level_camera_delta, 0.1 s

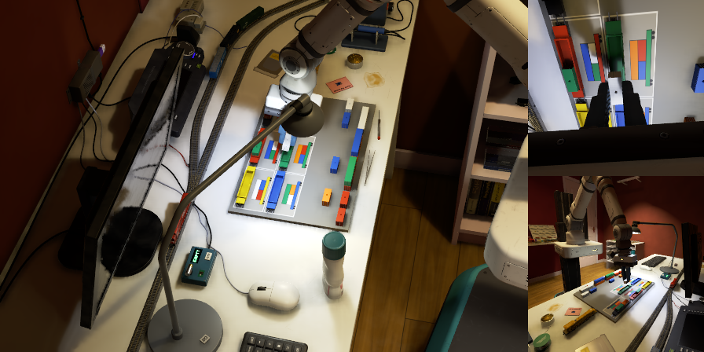R 0 1352 1311, -13 99 -3, 96 12 -23, 14. Base. Camera 1421, -3 75 66, 100 4 0

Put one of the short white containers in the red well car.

R465504531502500506497
